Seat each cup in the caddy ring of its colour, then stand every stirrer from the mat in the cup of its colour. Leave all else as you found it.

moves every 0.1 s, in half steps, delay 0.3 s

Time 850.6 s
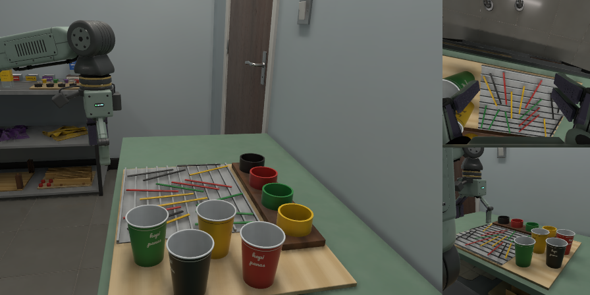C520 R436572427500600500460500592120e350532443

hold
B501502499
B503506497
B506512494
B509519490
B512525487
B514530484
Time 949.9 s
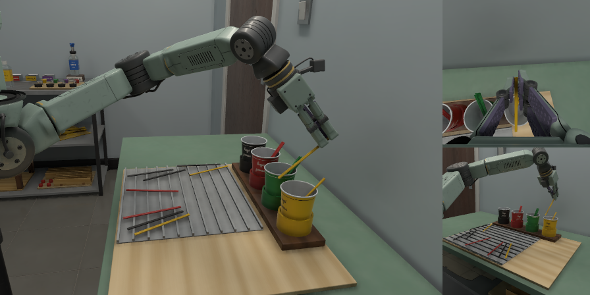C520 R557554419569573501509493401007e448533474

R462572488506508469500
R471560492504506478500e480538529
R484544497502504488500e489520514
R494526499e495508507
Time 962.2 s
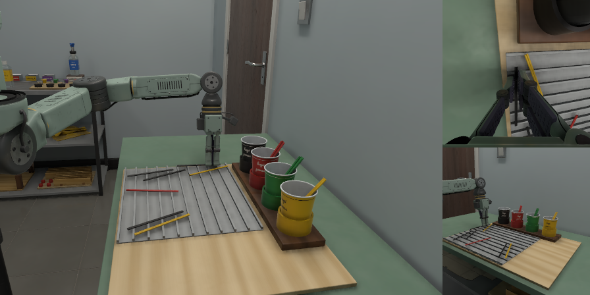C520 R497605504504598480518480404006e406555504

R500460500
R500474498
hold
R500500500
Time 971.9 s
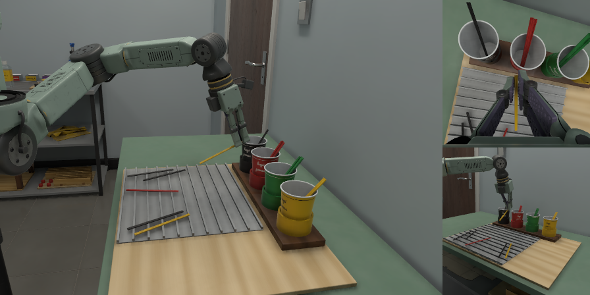C520 R517572466538592506538490408007e412533496

R577462421509510477500
R577460420509510477500
R574460423509510477500e563502458
R575460421509512477500e568514454
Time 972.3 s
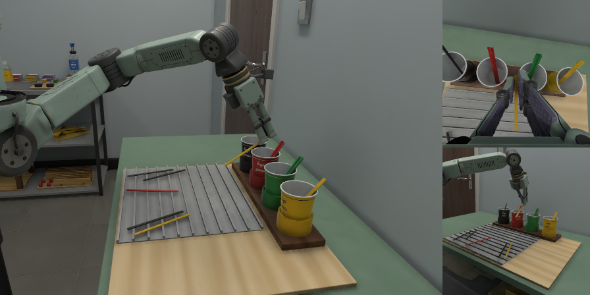C520 R532563450551586509530492405007e427534491

R572466423509512477500e560510455
R564478423509514473500
R551498429510514469500
R518538449509516465500
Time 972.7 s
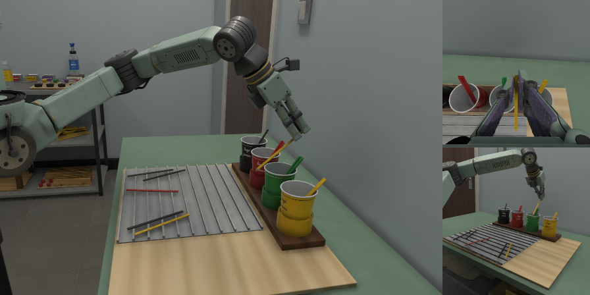C520 R548555433564576510522494403007e441534481

R488572469507518465500
R471590484507518467500
R468584487503516472500e464556550
R475570491502512480500e475544532
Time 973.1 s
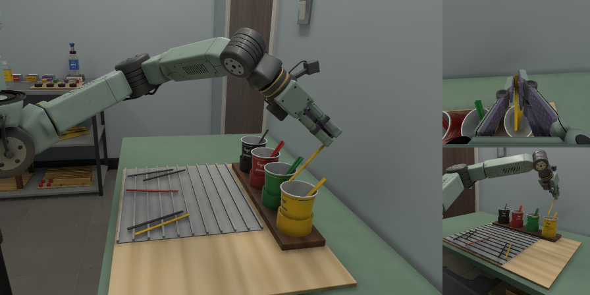C520 R558554418579561507511498401007e447536476

R482552496e486532520
R492528498501502496500
R498510500500500500506
R502502500500500500500
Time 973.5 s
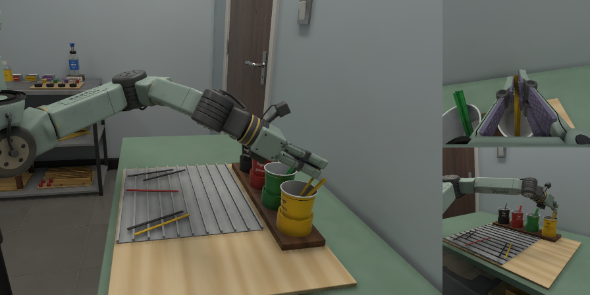C520 R552571416590544500500500400007e440548486

hold
R500500500
hold
hold
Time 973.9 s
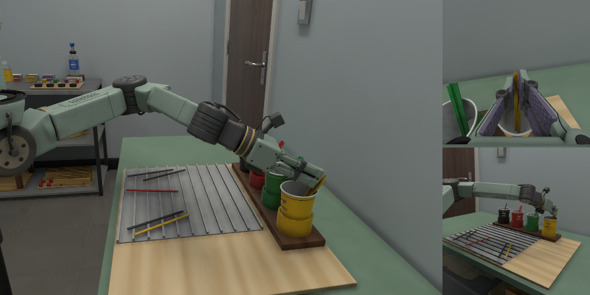C520 R551575415591542499499500400011e440550487

R481496504498500508500
R459494510497500514500
R431492519498500522500
R413494528496500530500
R403500538495500536500e429462531
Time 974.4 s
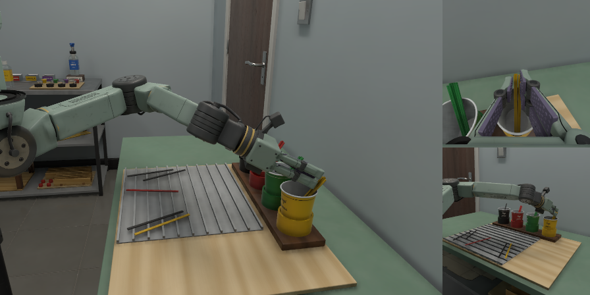C520 R550575415590544499499499400013e439550488

R403508548493500537500e422470531
R406516553493502537500
R407518557492502539500
R407520557492502539500
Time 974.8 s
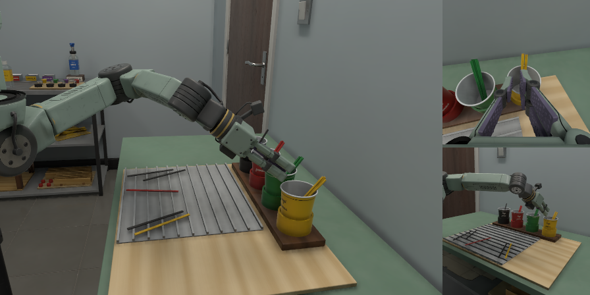C520 R533573421580560498500496400013e428543493

R409520557493502537500
R409522557495504538500
R409520557495504538500
R409522559493504537500
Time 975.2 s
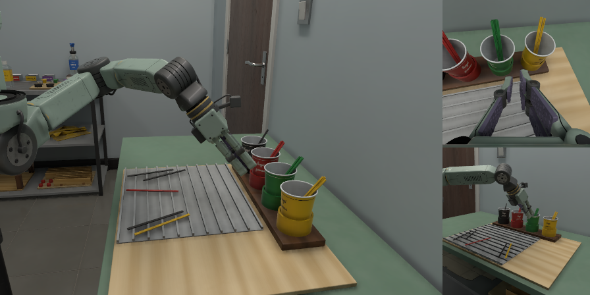C520 R514577432562578493500491400013e412541499

R409522559493504537500
R415530557493504537500
R422538552495506538500
R437558542495506538500
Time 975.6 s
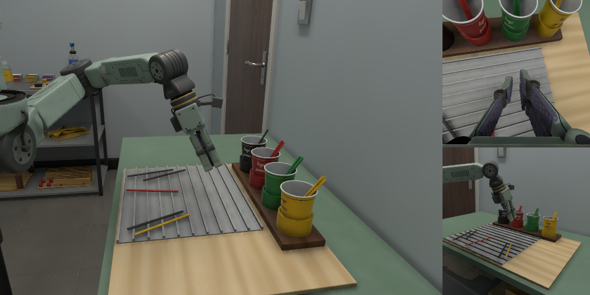C520 R495581444540591488500486401013e398544503

R451572531493506535500
R470568518495504527500
R482550511498502520500
R491528506500502512500
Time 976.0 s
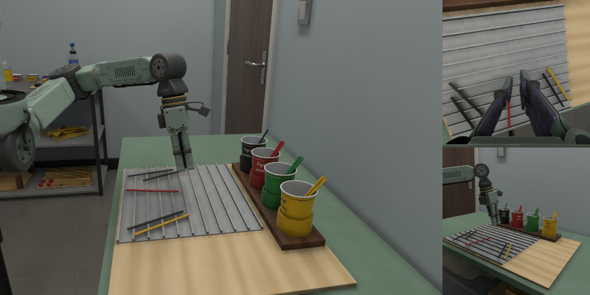C520 R479589455516597482501482402013e390548505

hold
hold
hold
R501510496
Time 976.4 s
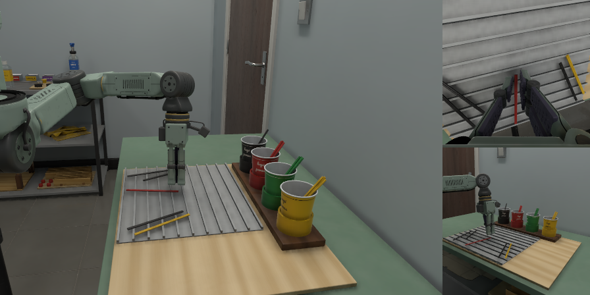C520 R474600457500598479501479402013e392552505

R501522494
R501528494
R501524496
R500514498
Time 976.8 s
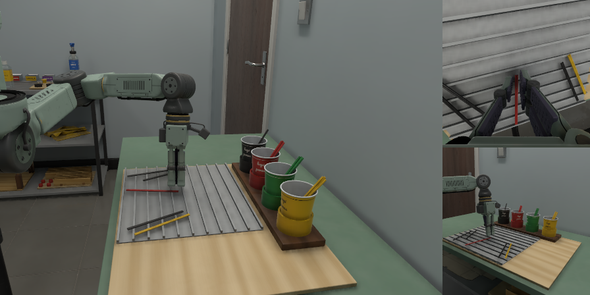C520 R474601457500598479501479402013e392552505

hold
hold
R500500500500500500495
hold
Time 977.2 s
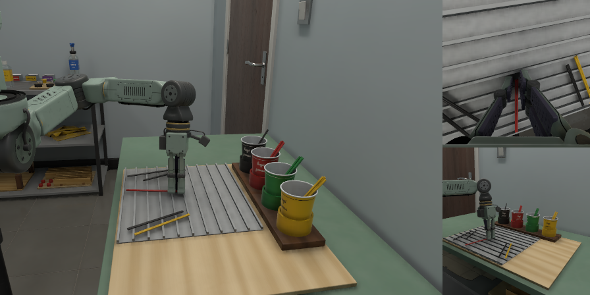C520 R475605456500598479501479402013e392554505

hold
hold
R500496500
R500480500
R500464500
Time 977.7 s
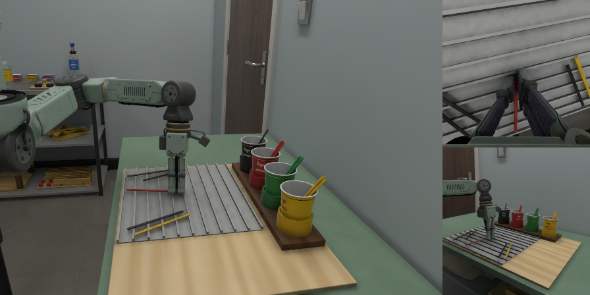C520 R475605456500598479501479402007e392554505

R500458500
R500462500
R500476500
hold
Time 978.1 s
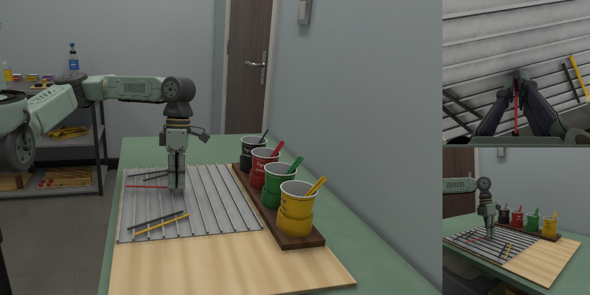C520 R475602456500598479501479402006e392552505

hold
hold
R519488506501496494500
R540474512503494486500
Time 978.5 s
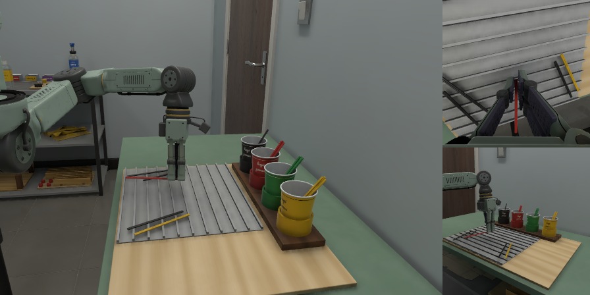C520 R474596456500598479501479402006e393549505

R567456520504490478500e519488496
R583444525505488473500e524486494
R593436527508486469500e526480493
R595434527509484467500
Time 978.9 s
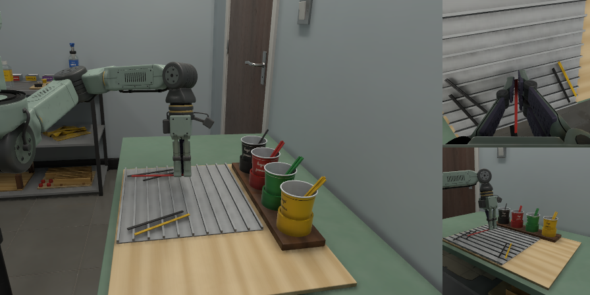C520 R480593458507598480503480402006e393549505

R595434525511484465500
R597432525511484465500
R596432521511484464500
R596432521511484464500
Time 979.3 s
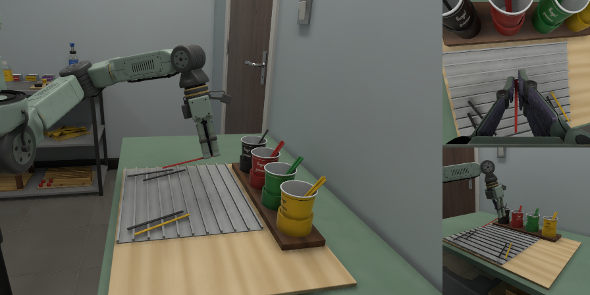C520 R499580463529595487509484402006e399545503

R594432519514486462500
R593434516516486462500
R591436514516486462500
R587440511515486464500
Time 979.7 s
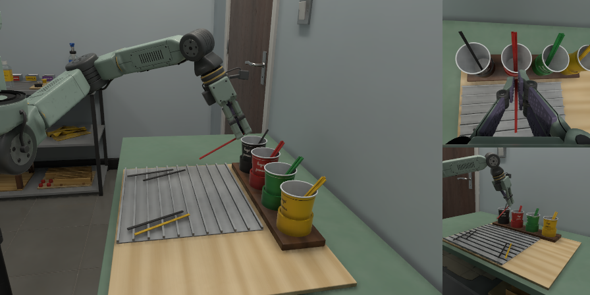C520 R519566468552586499517489402006e405539500

R582450508515486464500
R573470504517488465500
R543520500517488467500
R511568496514490470500
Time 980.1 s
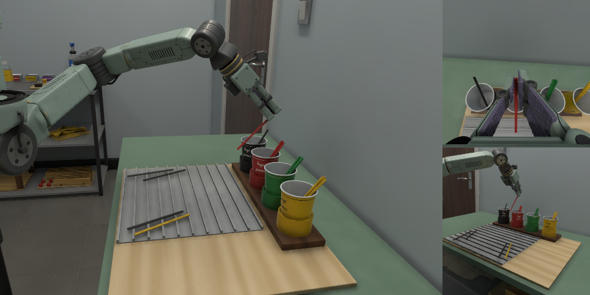C520 R537553470571569513524494403006e413534497

R487592491511494476500
R480590490510496482500
R482572490507496487500
R489552496504498493500
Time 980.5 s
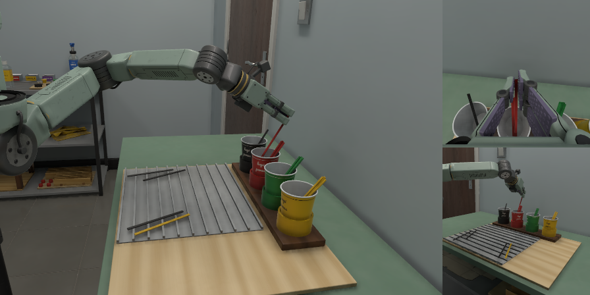C520 R544559470582550526531498405006e415536497

R494528499
R498510500502500500507
hold
hold
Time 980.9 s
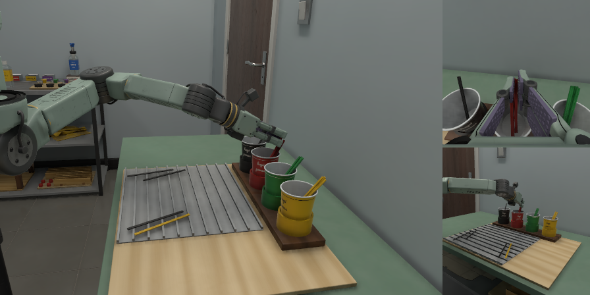C520 R541573469586542529533499406006e413547500

hold
hold
hold
R478498498496498507500
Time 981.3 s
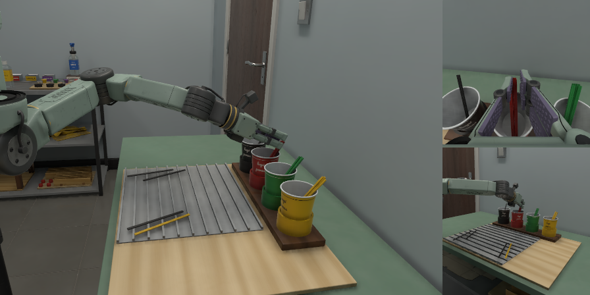C520 R541573469586542530533500406013e413548501

R454498495491498515500
R426496493487498524500
R407502496484498531500
R398510502481498535500
R397522514481498535500e430480504
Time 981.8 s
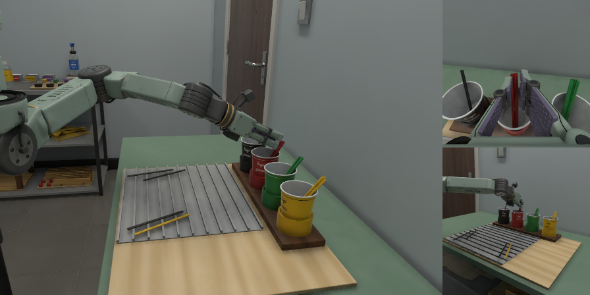C520 R537573468583547529533499406013e411546501

R401532525480498537500e430488504
R404538532480498537500
R403542536478498537500
R403542536478500537500
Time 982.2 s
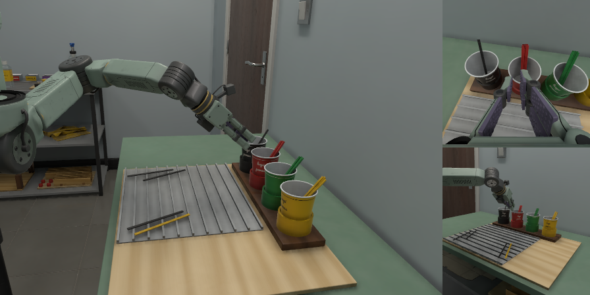C520 R516575469570568523536496407013e397540502

R403544536478500537500
R405544536478500537500
R403546538478500537500
R405544536478502537500
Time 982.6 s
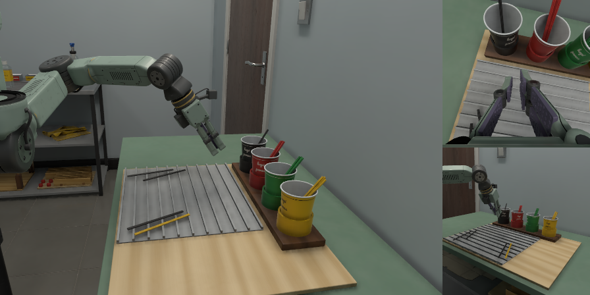C520 R496583475550586513538491408013e383542503

R403546538478502537500
R407544535479502535500
R425536530484502527500
R449524520488500520500
